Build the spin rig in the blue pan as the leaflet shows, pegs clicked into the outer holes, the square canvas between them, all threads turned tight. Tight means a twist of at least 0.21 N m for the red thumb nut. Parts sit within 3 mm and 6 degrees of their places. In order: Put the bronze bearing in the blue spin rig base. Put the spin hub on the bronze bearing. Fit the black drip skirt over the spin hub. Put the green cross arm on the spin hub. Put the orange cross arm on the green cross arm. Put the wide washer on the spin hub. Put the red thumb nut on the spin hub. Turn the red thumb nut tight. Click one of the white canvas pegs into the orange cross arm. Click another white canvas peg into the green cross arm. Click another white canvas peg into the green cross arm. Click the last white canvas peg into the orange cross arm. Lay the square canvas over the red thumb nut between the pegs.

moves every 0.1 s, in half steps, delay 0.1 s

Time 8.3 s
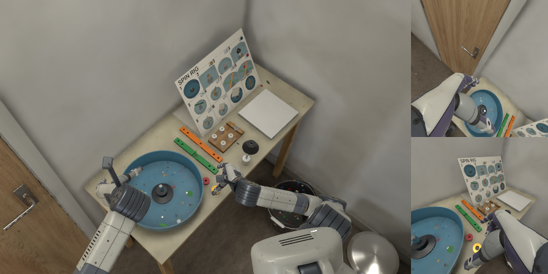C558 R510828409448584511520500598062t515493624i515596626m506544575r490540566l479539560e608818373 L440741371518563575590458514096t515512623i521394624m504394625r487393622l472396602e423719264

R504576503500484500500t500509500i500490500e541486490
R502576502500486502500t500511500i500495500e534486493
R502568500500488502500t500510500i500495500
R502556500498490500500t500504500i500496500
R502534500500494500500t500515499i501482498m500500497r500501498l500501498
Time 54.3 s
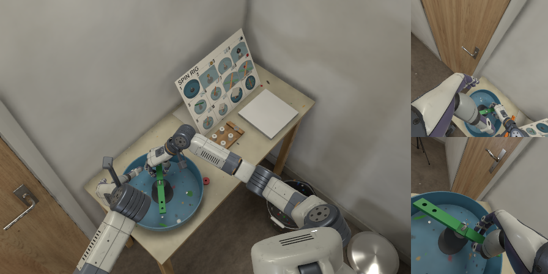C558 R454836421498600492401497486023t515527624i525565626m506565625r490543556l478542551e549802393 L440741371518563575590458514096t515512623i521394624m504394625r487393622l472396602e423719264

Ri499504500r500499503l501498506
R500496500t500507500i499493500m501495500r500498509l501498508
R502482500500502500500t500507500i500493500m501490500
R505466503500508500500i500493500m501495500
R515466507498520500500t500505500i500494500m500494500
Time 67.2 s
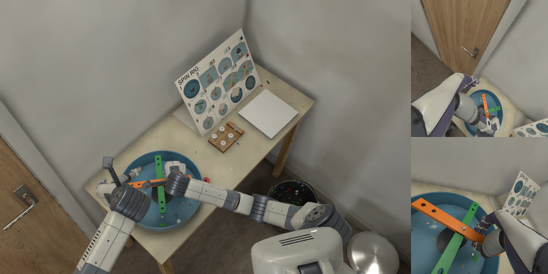C558 R467834411495600502488498599018t515530624i524563626m506563625r490543556l478541551e549817374 L440741371518563575590458514096t515512623i521394624m504394625r487393622l472396602e423719264

R502506498
R500504498
R500504500
R499504504
R498502502
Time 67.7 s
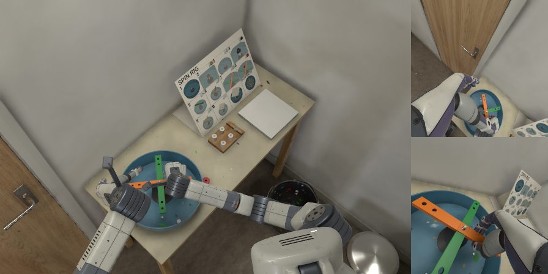C558 R467835411495600502488498599018t515530624i524563626m506563625r490543556l478541551e549817374 L440741371518563575590458514096t515512623i521394624m504394625r487393622l472396602e423719264

R498502498
R498502498
R500502500
hold
hold
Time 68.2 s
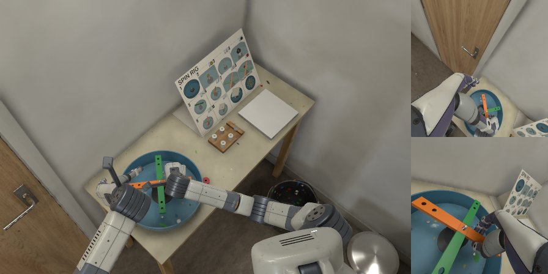C558 R466836411495600502488498599018t515530624i524563626m506563625r490543556l478541551e549817373 L440741371518563575590458514096t515512623i521394624m504394625r487393622l472396602e423719264

Rt501512497i499493498m500494498
Rt501500500i500499500m500499500
Rt500498500i500502500m500502500
R500496500t500496500i500504500m500504500
R500482500t500494500i500508500m500507500r500499502l500499501e498492512
R500468502m500506500r501497503l501497503
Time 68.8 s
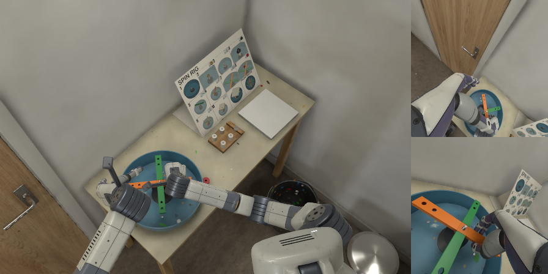C558 R467836411495600502488498599024t515527624i524565626m507565625r490543556l478541551e549817373 L440741371518563575590458514096t515512623i521394624m504394625r487393622l472396602e423719264

R500464500t500498500i500504500r500498506l501498505
R500468500m500501500r500499504
R500480500i500499500r500500503
Rr500500502l500500502
R500500500r500500502
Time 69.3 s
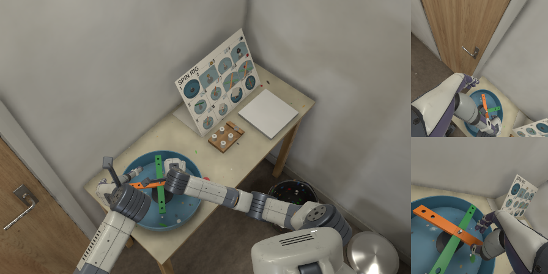C558 R466828412495600502488498599033t515523624i524571626m507571626r490540562l479539556e547815376 L440741371518563575590458514096t515512623i521394624m504394625r487393622l472396602e423719264

Rr500500502l500500502
Rr500500502
Rt500496501i499505501m499496498
Rt499486502i497517502m498483486
Rt499474501i496528500m499473467r500500501
Rt500470498i494528497m500479461l501500501
Rt501478496i494519496m501491469r500500501
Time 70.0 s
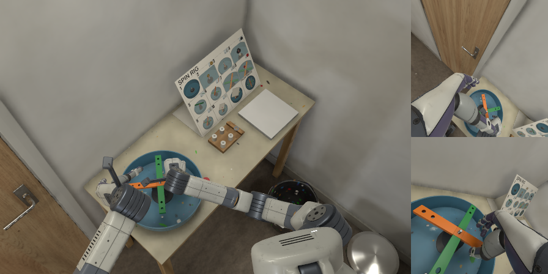C558 R466828412495600502489498599046t515510627i522587628m505553611r490540565l478539558e547815376 L440741371518563575590458514096t515512623i521394624m504394625r487393622l472396602e423719264

Ri495509497m501498480
Rt500496499l500500501
hold
R502496500t500510501i500495501m500500498
R509480508500496500500t500516501i500488502
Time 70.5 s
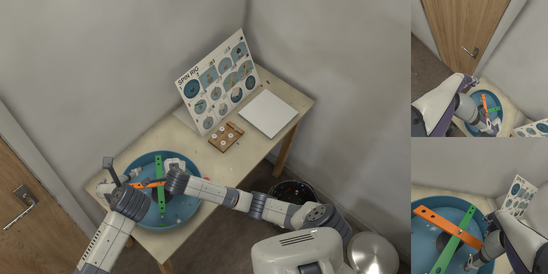C558 R466828412495600502489498599072t515488623i515606624m506543575r490540566l479539560e547815376 L440741371518563575590458514096t515512623i521394624m504394625r487393622l472396602e423719264

R517462518500494498500t500515499i500488501
R536458540500488498500t500511494i500487495
R555466561500484498500t500511487i500488489
R569482572500482500500t501510484i501487483
R572494576500480500500t501510488i501489487
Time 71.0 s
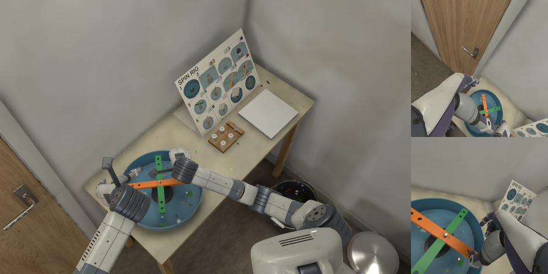C558 R474820419496600502481498598041t516509619i515586621m506543574r490540566l479539560e552813382 L439741371518563575590458514096t515512623i521394624m504394625r487393622l472396602e423719264

R572504576500480498500t500505494i501491493e582492538
R574510577500480498500t500503498i500497498
R572516574500480498500t500502499i500499499
R572520576500480498500t501507498i501496498m500500498r500500499l500500499
R570524576500482498500t500501500i500498500m500500499r500501500
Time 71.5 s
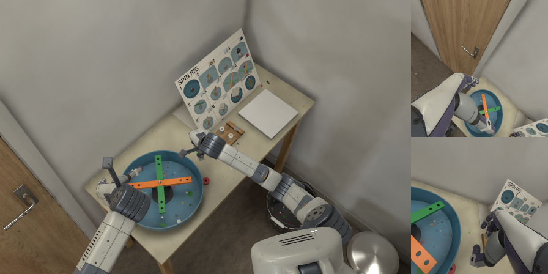C558 R493821439497600501463498593026t516518607i516574607m506543574r490540566l479539560e573811391 L440741371518563575590458514096t515512623i521394624m504394625r487393622l472396602e423719264

R572526576500482500500t500505499i501493499m500500498r500500498l500500498
R570530574500480500500t500500501i500500501m500500501r500500501l500500501
R570532574500480498500t500502499i500497499m501500500r500500499l501500500
R569536572500480498500t500499500i499503501m500500502r500500501l500500501
R569540572502482498500t500499500m500500501
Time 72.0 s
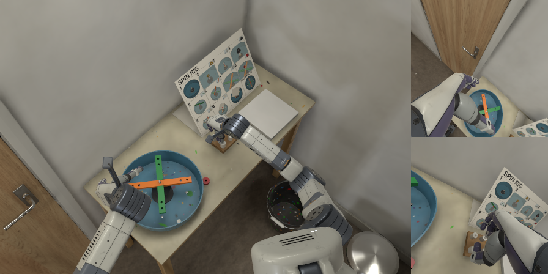C558 R511829459499600500447499585019t517523606i517570607m506543573r490540565l479539559e590807395 L440741371518563575590458514096t515512623i521394624m504394625r487393622l472396602e423719264

R567544571502482500500r500500501
R563550568500480500500
R560558566500480498500
R555562559502482498500
R542564544502486498500
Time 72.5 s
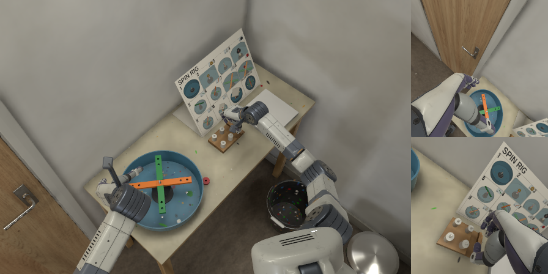C558 R528841477500600500432500574020t517522606i517572608m506543574r490540566l478539559e597802398 L440741371518563575590458514096t515512623i521394624m504394625r487393622l472396602e423719264

R530558531502490500500
R515542515500494500500
R505524505
hold
R500502500
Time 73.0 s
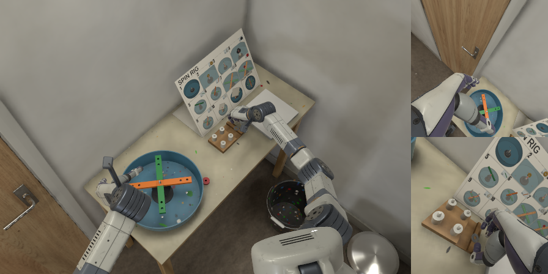C558 R535854485500600500426500568021t517522606i517572608m506543574r490540566l478539559e595801399 L440741371518563575590458514096t515512623i521394624m504394625r487393622l472396602e423719264

R500500500
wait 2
R500504502
R499508504
R499512504
R501512504
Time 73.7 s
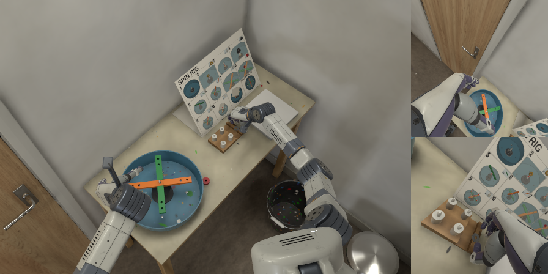C558 R535855485500600500427500568021t517522606i517572608m506543574r490540566l478539559e594801399 L440741371518563575590458514096t515512623i521394624m504394625r487393622l472396602e423719264

R501512504
R501510504
R502512502
R500510502
R499512504
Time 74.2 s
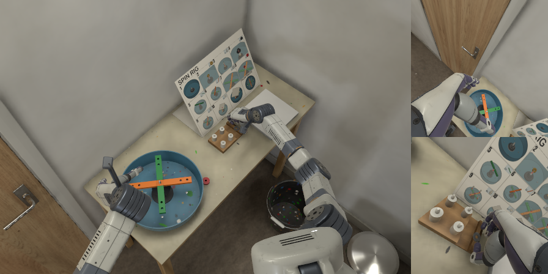C558 R535858486500600500427500568021t517522606i517572608m506543574r490540566l478539559e592802399 L440741371518563575590458514096t515512623i521394624m504394625r487393622l472396602e423719264

R499512504
R500512502
R500512500
R500510500
R500508498
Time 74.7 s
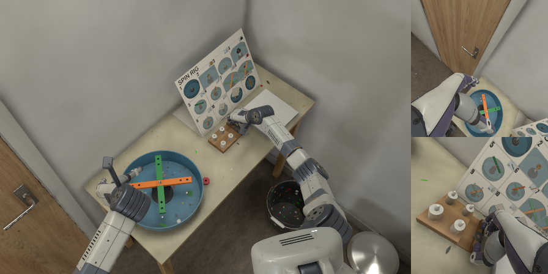C558 R535861487500600500427500568020t517522606i517572607m506543574r490540566l478539559e591802399 L440741371518563575590458514096t515512623i521394624m504394625r487393622l472396602e423719264

R500500500
hold
hold
Ri500501501
hold
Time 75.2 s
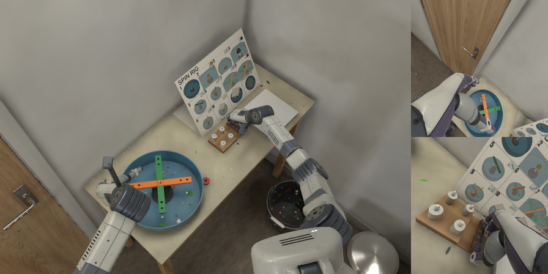C558 R535861487500600500427500568020t516522606i517571607m506543574r490540566l478539559e591802399 L440741371518563575590458514096t515512623i521394624m504394625r487393622l472396602e423719264

hold
Rt501505500i501495500
R502502498
hold
Ri500495500
Rt500501500i500495500
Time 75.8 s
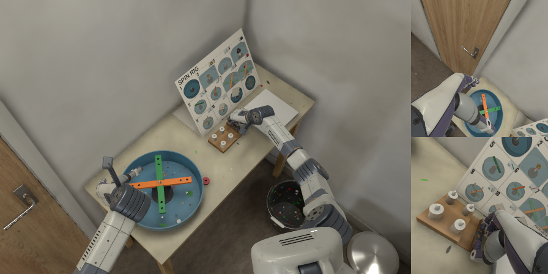C558 R536861486500600500427500568014t517527606i518567607m506543574r490540566l478539559e591802399 L440741371518563575590458514096t515512623i521394624m504394625r487393622l472396602e423719264

Rt500501500
Rt500503500i500496500
Rt500504500i500496500
R498502502t500501500i500500501
Rt500502499i500498499m500500499r500500499
R500504500t501504498i501496498m500500497r500500497l501500497
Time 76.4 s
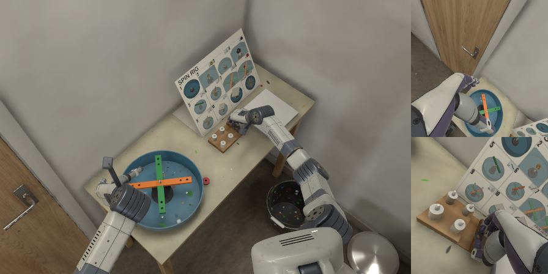C558 R535861486500600500427500568009t517528607i518562608m506543574r490540566l478539559e591802399 L440741371518563575590458514096t515512623i521394624m504394625r487393622l472396602e423719264

hold
Rt500505498i501494498m500500497r500500497
R500504500m500500497r500500497l501501497
Rm500500497
Rm500500497r500500497
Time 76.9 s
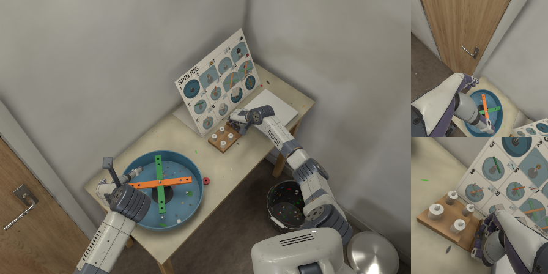C558 R535861486500600500427500568009t518529607i518563608m506543570r490540562l479539556e591802399 L440741371518563575590458514096t515512623i521394624m504394625r487393622l472396602e423719264

Rm500500497r500500497l500500498
hold
Rm500500497r500501497l500500498
hold
hold
Rm500501498r499501499l500501499
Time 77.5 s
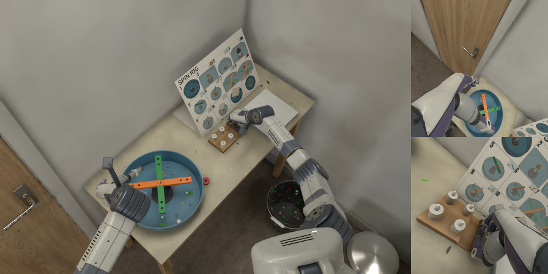C558 R535861486500600501427500568009t518529607i518563608m506544565r490541557l479540552e591802399 L440741371518563575590458514096t515512623i521394624m504394625r487393622l472396602e423719264

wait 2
R500482500m500501499r500502499l500501499
R496460497
R483434484500492500500
R464424466500484500500
R449422452500480500500
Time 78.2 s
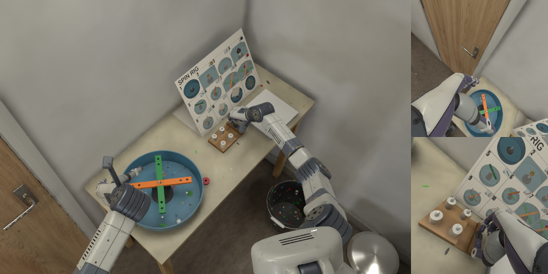C558 R534853485500600500425500566010t517529607i518563608m506545562r490543556l478542551e594801400 L440741371518563575590458514096t515512623i521394624m504394625r487393622l472396602e423719264

R437430440500476500500
R432440435500476500500
R428448432498476500500
R425454429498476500500
R423456429498476500500
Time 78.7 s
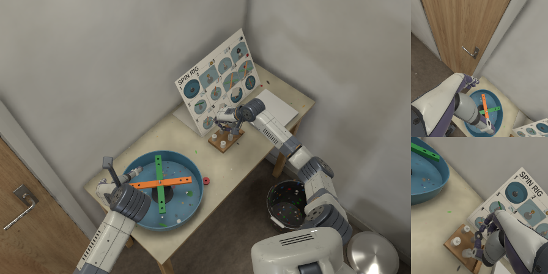C558 R518836470501600501413500550010t517529607i518563608m506545562r490543556l478542551e594800400 L440741371518563575590458514096t515512623i521394624m504394625r487393622l472396602e423719264

R423462427498476500500t500503498i501495498m500500501r500500501l500500501
R421464426500476500500t500502498i501496498m500499502r500499501
R419468426500476502500m500499503r500499503l501499502
R419470426500476502500t500501499m500499503r500499503l501499503
R420476424498478500500m500499503
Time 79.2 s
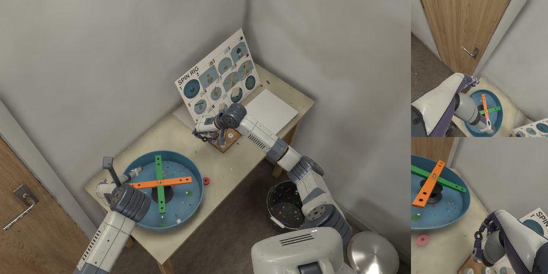C558 R497826450500600501405500530009t518529607i518563608m506544564r490542557l478542552e585801401 L440741371518563575590458514096t515512623i521394624m504394625r487393622l472396602e423719264

R420478424498478500500
R418482422500476500500
R418486424500476500500
R418494422498476502500
R418502422498476502500
